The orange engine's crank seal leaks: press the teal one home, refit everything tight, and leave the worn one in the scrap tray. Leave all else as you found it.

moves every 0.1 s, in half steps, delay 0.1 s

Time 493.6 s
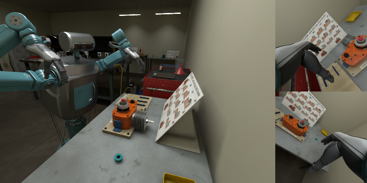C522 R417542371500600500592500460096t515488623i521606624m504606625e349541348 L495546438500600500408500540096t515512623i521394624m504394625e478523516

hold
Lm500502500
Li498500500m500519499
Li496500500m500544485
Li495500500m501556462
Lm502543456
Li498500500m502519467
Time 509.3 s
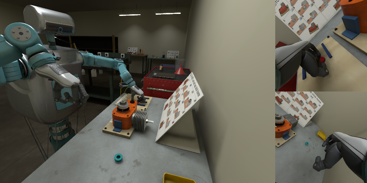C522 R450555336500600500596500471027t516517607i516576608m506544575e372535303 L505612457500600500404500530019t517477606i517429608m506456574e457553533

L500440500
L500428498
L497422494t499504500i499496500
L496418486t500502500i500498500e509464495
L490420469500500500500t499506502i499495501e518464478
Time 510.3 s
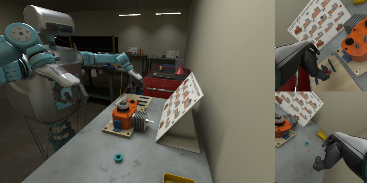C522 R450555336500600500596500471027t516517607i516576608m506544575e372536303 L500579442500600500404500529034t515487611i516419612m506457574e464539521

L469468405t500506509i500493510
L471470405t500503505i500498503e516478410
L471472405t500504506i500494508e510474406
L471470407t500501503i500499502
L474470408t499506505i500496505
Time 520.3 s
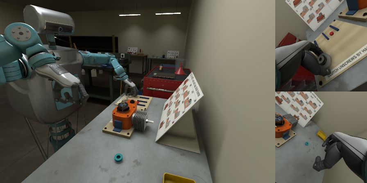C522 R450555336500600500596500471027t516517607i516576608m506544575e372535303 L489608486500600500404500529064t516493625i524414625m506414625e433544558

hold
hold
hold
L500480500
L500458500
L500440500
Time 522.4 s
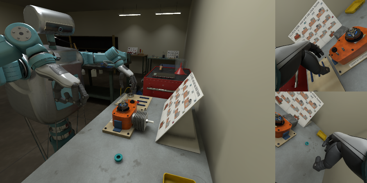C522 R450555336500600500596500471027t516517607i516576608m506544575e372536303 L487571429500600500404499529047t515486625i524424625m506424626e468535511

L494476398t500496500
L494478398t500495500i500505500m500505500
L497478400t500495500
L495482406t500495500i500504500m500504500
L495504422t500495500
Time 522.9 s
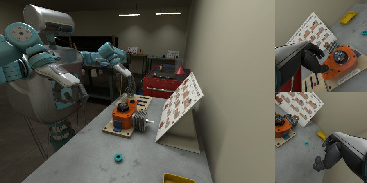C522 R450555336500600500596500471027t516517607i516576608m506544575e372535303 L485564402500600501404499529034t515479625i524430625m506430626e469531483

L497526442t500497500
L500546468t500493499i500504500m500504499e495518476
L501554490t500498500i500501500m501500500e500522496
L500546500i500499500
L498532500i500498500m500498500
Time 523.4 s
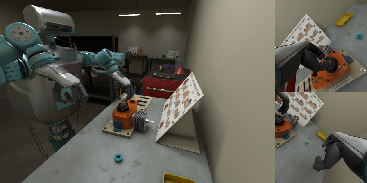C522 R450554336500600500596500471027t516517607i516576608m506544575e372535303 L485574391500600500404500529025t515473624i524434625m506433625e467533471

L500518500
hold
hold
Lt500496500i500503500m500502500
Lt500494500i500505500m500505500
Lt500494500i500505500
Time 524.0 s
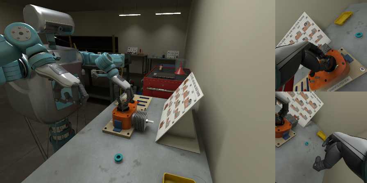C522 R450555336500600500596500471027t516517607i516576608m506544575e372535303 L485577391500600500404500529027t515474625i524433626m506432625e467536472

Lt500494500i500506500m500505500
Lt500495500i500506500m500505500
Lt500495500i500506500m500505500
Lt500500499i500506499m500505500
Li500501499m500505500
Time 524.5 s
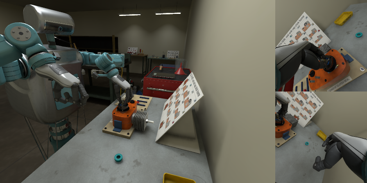C522 R450555336500600500596500471027t516517607i516576608m506544575e372535303 L485577391500600500404500529011t515467625i524441626m506440625e467536472

Lt500500499m500502500
Lt500492498i499502499m500500499
Lt501488498i499504500m500500499
Lt500491498
Li499504499m500502499
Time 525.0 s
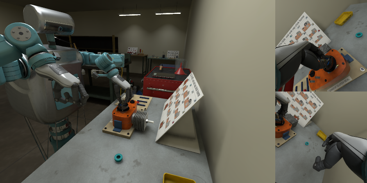C522 R450555336500600500596500471027t516517607i516576608m506544575e372535303 L485577391500600500404500529009t515466624i524442625m506442625e467536472

hold
Lt501493498
hold
hold
L500490500
L500478500
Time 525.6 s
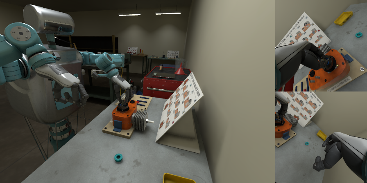C522 R450555336500600500596500471027t516517607i516576608m506544575e372535303 L485577391500600500404500529009t515466625i524442626m506442625e467536472

L500472500
L500470500
L500462500
L500458502
L498466516
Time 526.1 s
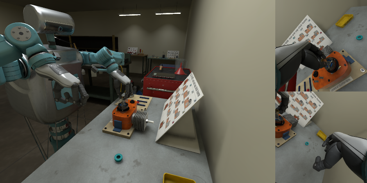C522 R450555336500600500596500471027t516517607i516576608m506544575e372535303 L485569391500600500404500529009t515466624i524442626m506442625e467532471

L498476534
L496498557e514500555
L494518573e514506573
L492530587
L491532596t501492498i499505499m500503499
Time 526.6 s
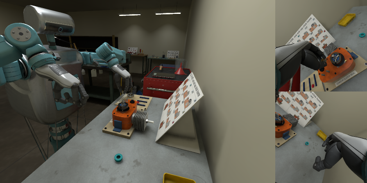C522 R450555336500600500596500471027t516517607i516576608m506544575e372536303 L484566402500600500404500529009t515466624i524442626m506442625e469531482

L491536600t502491498
L493534599i499506498
L491534600
L491534600
L491538598i499505498m500504498e469516602
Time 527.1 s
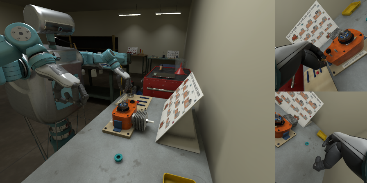C522 R450555336500600500596500471027t516517607i516576608m506544575e372535303 L481575428500600499404501529008t515465625i524443626m506442625e468538508

L492544591e463514597
L493556577
L495566561
L496576539
L498580520
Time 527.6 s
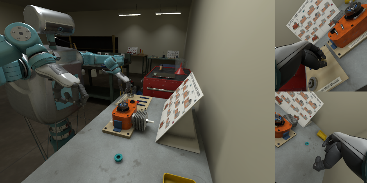C522 R450555336500600500596500471027t516517607i516576608m506544575e372536303 L479588451500600500404500529008t516465625i524443626m507442625e459544532

L501574508
L500562502
L500544500
L500528500t501493498i499504499m499502499e498506500
L500514500t500498500i500501500m500501500
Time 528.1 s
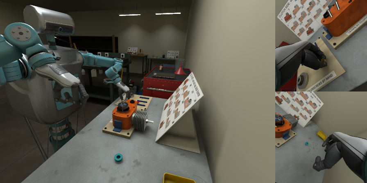C522 R450555336500600500596500471027t516517607i516576608m506544575e372535303 L479606454500600500404500529008t516465625i524443626m507442625e455552535

Lt500501500i500499500m500499500
Lt500501500i500499500
Lt500502500i500498500m500498500
Lt500502500i500497500m500497500
Lt500506500i500493500m500494500
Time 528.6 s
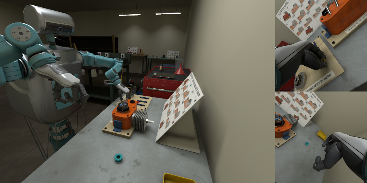C522 R450555336500600500596500471027t516517607i516576608m506544575e372535303 L479608454500600500404500529012t515468625i525440626m507440625e455552534

Lt500507499i499492499m500492500
Lm500494500
hold
Lt500501500i500499500
hold
hold
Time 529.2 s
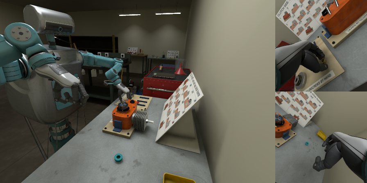C522 R450555336500600500596500471027t516517607i516576608m506544575e372535303 L479608454500600500404500529028t515475624i524432625m507432625e455552534

hold
L500480500t500504500i500496500m500496500
L500456500t500503500i500497500m500497500
L500434498t500508500i500492500m500492500
L501422494t500502500i500498500m500498500
L502418482500504500500t500507500i500493500m500494500
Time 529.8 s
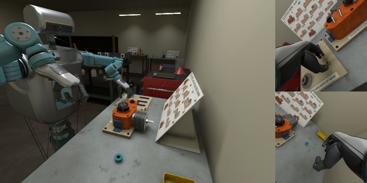C522 R450555336500600500596500471027t516517607i516576608m506544575e372535303 L479597453500600500404500529038t515479624i524427625m507427625e456549535

L502422466500508500500t500510500i500490500m500490500e525460471
L504434449500520500500t500512500i500488500m500488500
L507446435500530500500t500509500m500491500
L507458423500536500500i500496500
L508464413500538500500
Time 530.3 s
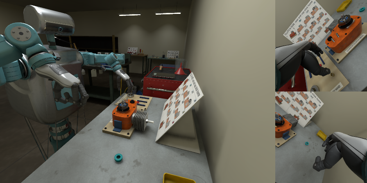C522 R450555336500600500596500471027t516517607i516576608m506544575e372535303 L480579441500600500411500545062t515492624i524415625m507414625e462540527

L508468409500538500500
L508468407498536500500
L508468407498536500500e518482430
L510470408500538500500e514480428
L510470408500538498500e510484428
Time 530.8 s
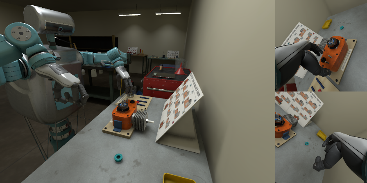C522 R450554336500600500596500471027t516517607i516576608m506544575e372535303 L482570416499600500432499573064t515493624i524414625m507414625e468536508

L508470409498536498500
L506476413498536500500
L507488423498534500500
L506518445498524498500
L503546470
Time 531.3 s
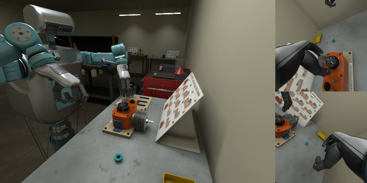C522 R450555336500600500596500471027t516517607i516576608m506544575e372535303 L484565394499600500459500591064t515493624i524414625m507414625e470533488

L503560488
L502562498500500500500
L500552502
L498536500e501514506
L500518500
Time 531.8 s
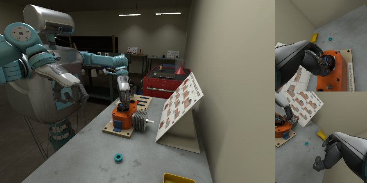C522 R450555336500600500596500471027t516517607i516576608m506544575e372535303 L485580391500600500461500592064t515493624i524414625m507414625e469541485

hold
hold
Lt500497500i500503500m500503500
Lt500495500i500506500m500505500
Lt500495500
Lt500495500i500505500m500505500
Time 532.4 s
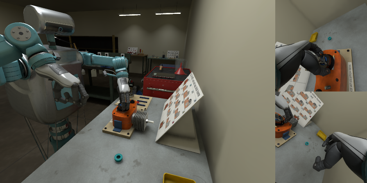C522 R450555336500600500596500471027t516517607i516576608m506544575e372535303 L485581391500600500461500592058t515490624i524418625m507417625e470542485

Lt500496500i500505500m500505500
Lt500496500i500505500m500505500
Lt500496500i499500500m500505500
Lt501494500i499503500m500503500
Lt502479496i499510498m499509497
Lt503465491i499518497m499516495
Lt503462488i498520496m499518494
Lt503461488i498521496m500520494
hold
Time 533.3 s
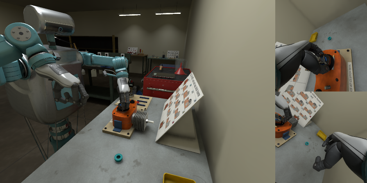C522 R450555336500600500596500471027t516517607i516576608m506544575e372535303 L485581391500600500461500592045t515483624i524423625m506423625e469542485

hold
Lt503461487m499520494
hold
L500500500500498500500
L500500500500494500500
L500500500500488500500
L500500500500478500500
L500500500500446500500
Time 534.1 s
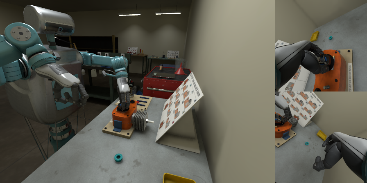C522 R450555336500600500596500471027t516517607i516576608m506544575e372535303 L485581391500600500455500589045t515483625i524423625m506423625e470542485

L500500500500414500500
L500500500500400500500
L500500500500396500500e484486425
L502500500500396500500
L500500500502402498500t503470492i498516497m500516496
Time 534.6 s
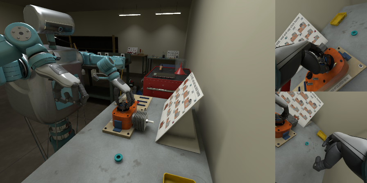C522 R450554336500600500596500471027t516517607i516576608m506544575e372535303 L485581391500600500404500529045t515483625i524423625m506423625e468539474

L500500500502432498500t501489498i499505499m500505499e477492438
L500500500500464500500t500501500i500499500m500499500
Lt500501500i500498500m500499500
Lt500501500i500498500m500498500
Lt500501500i500498500m500498500
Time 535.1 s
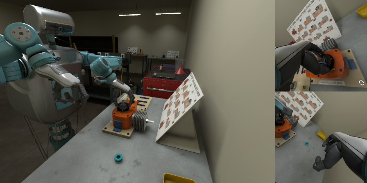C522 R450555336500600500596500471027t516517607i516576608m506544575e372535303 L485581391500600500401500486051t514486624i524421625m507421625e463538461

L500500500500500500500t501505500i500495500m500494500
Lt501507500i500493500m500493500
Lt501504500i499496500m500496500
L506500495500502500500t500501500i499499500m500500499e500486496
L526500479500506500500t500499500m500502500e494472487
L545498469500510500500i500501500e490476479
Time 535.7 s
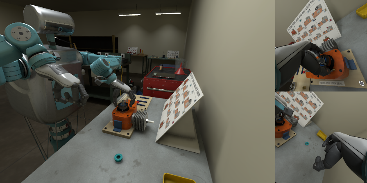C522 R450555336500600500596500471027t516517607i516576608m506544575e372535303 L486581390500600500401500487061t515491625i524416625m507415625e463537461

L551498472500512500500t500497500e492490483
L551500488500512498500t500493500e498496498
L547500509500512498500t498490500
L541498528500512500500t496490500
L529500543500512500500t492491500
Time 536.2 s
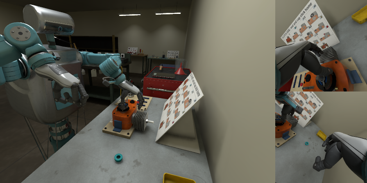C522 R450555336500600500596500471027t516517607i516576608m506544575e372535303 L497580386500600500400500498061t524492624i524416625m507416625e461534458

L510502549500514500500
L485502546500514500500t487502500
L468504536500514500500t490506500
L456504517500514500500t493510500
L454502499500514502500t498511500
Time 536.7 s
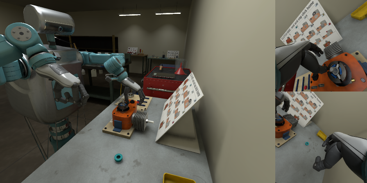C522 R450555336500600500596500471027t516517607i516576608m506544575e372535303 L497580396501600499400501508049t510480624i524416625m507416625e467534471

L457500479502514502500t502512500
L466500464502512500500t504509500
L480500450500512500500t508506500
L498500446498512500500t510501501
L517498452498512500500t511496501
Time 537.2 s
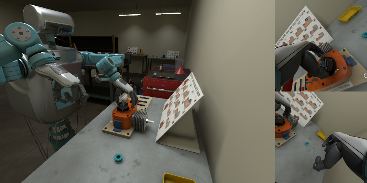C522 R450554336500600500596500471027t516517607i516576608m506544575e372535303 L488581389500600500402500521067t508498623i524416625m507416625e466535468

L534500466500510498500t508493501
L544500483500512498500t504490500
L546500501500512498500t500489500
L543500521500512500500t496489500
L535500538500512500500t494492500
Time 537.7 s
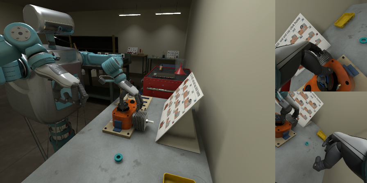C522 R450555336500600500596500471027t516517607i516576608m506544575e372535303 L496580382500600500405500531060t525491624i524416625m507416625e464535463

L518502550500512500500
L493502549500514500500t489504501
L472502539500514500500t489509501
L458504523500514500500t491513501
L450504502500514500500t496515501
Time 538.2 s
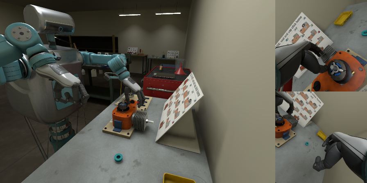C522 R450555336500600500596500471027t516517607i516576608m506544575e372535303 L497580393501600500409501541049t512480624i524416625m507416625e468536476

L452502483500514502500t501513500
L460500464500512502500t505510500e495494476
L471500453500512500500t509505500
L488498449500512500500t511499501
L509498451500512500500t510494501
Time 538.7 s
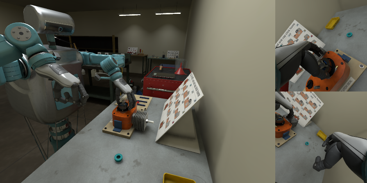C522 R450554336500600500596500471027t516517607i516576608m506544575e372535303 L486580386500600500415500552069t510500624i524416625m507416625e468536474

L528500463500510500500t506491501
L540500477498510500500t502489500
L548500497498512498500t499488500
L546500517500512498500t495490500
L538502536500512498500t493493500
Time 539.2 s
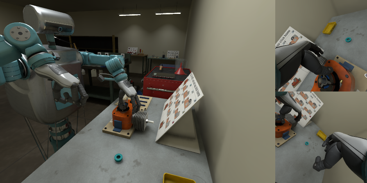C522 R450555336500600500596500471027t516517607i516576608m506544575e372535303 L494580379500600499421500561058t526489624i524416625m507416625e465537467

L522502548500514500500t491500500
L498504551500514500500t488506500
L477504543500514500500t490512501e512500553
L461504529502514500500t493516501
L453502509500514500500t499516501
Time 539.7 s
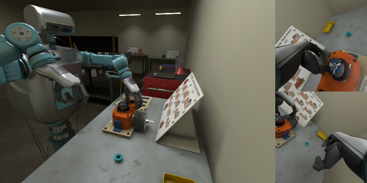C522 R450555336500600500596500471027t516517607i516576608m506544575e372535303 L495580390500600499428501569050t510481623i524416625m507416625e469538479

L450502488500512502500t503513501
L455500473500512502500t506507501
L465500460500512500500t508501501
L483500454500512500500t508495501
L503500453500512500500t506491501
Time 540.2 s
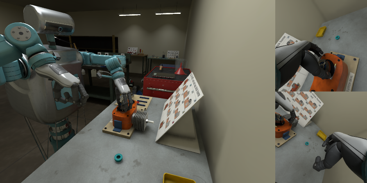C522 R450554336500600500596500471027t516517607i516576608m506544575e372535303 L484580384500600500437500577070t513501624i524416625m507416625e468538478

L522500461500512500500t503489500
L537500476500512500500t499489500
L545502493498512500500t496491499
L548502513500512498500t492495500
L540502532500512498500t490500500
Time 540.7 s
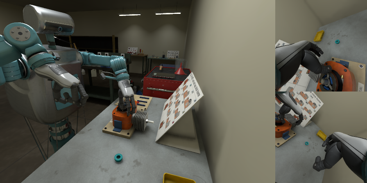C522 R450555336500600500596500471027t516517607i516576608m506544575e372535303 L491580377499600500445500584053t522484624i524416625m507416625e466538469

L523502544500514500500t491506500e511500545
L501502548500514500500t494510500
L481502542500512500500t498512501
L465502530500512500500t501511501
L453502513500512500500t505508501
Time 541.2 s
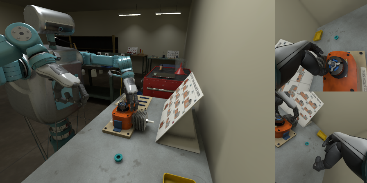C522 R450555336500600500596500471027t516517607i516576608m506544575e372535303 L493580387500600499455501589058t508489624i524416625m507416625e469539479

L452502503500510502500t507504500
L465502512500506502500t508500501
L482502518t507496501
L494500515t503495500
Lt500496500
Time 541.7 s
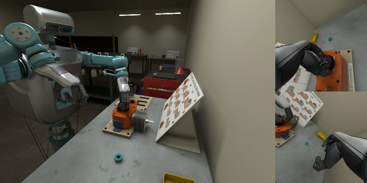C522 R450555336500600500596500471027t516517607i516576608m506544575e372535303 L485580391500600499461501592063t516494625i524416625m507416625e469540485

Lt499497500
hold
Lt499496500i500504500m500504500
Lt500496500i500505500m500505500
Lt500496500i500505500m500505500
Lt500496500i500505500m500505500
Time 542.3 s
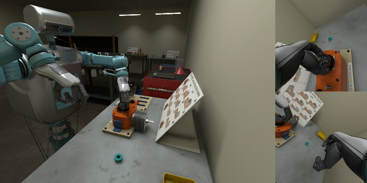C522 R450555336500600500596500471027t516517607i516576608m506544575e372535303 L485580391500600500461500592052t515487625i524420626m506421625e470540486

Lt500496500i500505500m500505500
Lt499500500i500501500m500501500
Lt500494499i500503499m500503499
Lt501487498i499505499m500506498
Lt501484498i499507499m500508498
L500500500500496500500i499507499
L500500500500492500500t501484498i499509499m500509498
L500500500500488500500
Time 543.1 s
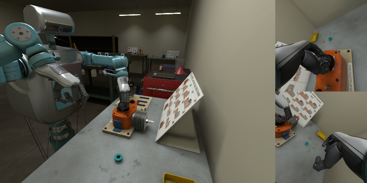C522 R450555336500600500596500471027t516517607i516576608m506544575e372535303 L485580391500600500459500591047t515485624i524423625m507422625e470540486

L500500500500474500500
L500500500502440500500
L498500500502410500500
L500500500500398500500e491482441
L500500500500396498500
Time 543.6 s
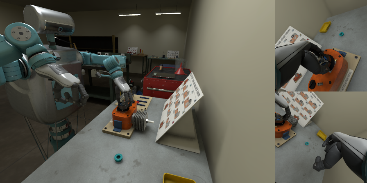C522 R450555336500600500596500471027t516517607i516576608m506544575e372535303 L485580391499600500420499560047t515484624i524423625m507423625e469538481

L500500500500396498500
L498500500500406500500e470494417
L498500500502438500500
L500500500502470500500e487486471
L500498500
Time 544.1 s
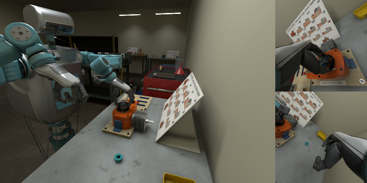C522 R450554336500600500596500471027t516517607i516576608m506544575e372535303 L485580391500600500401500489047t515485624i524423625m507423625e463536462

L500494500500498500500e500480498
L500490500e500478500
L500490500e500482500
Le498488500
hold
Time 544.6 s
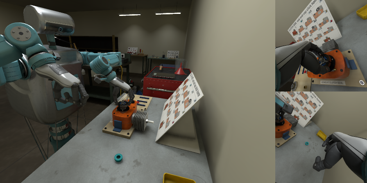C522 R450555336500600500596500471027t516517607i516576608m506544575e372536303 L485579391500600500401500486047t516485624i524423625m507423625e463532461

L500496500
hold
L500498500
Lt501483497
L498490500t502473494i499513498m499514496
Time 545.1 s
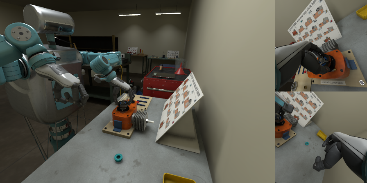C522 R450555336500600500596500471027t516517607i516576608m506544575e372535303 L485578391500600500401500486047t516485624i524423625m507423625e463531461

L500480500t502468492i498516497m499516495
L500472500i498517497m499517495
L500470500t502468491m500517495e496464498
L500466500e496462498
L500458500e496470500
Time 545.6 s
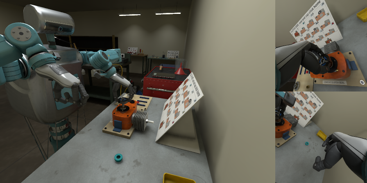C522 R450555336500600500596500471027t516517607i516576608m506544575e372535303 L485573391500600500401500486046t516484624i524424625m506423625e462527461

L499456506e499478506
L500456516500502500500e502476516
L498476538500506500500e513482543
L499500563500510500500e526500570
L500518585500514500500e531510593
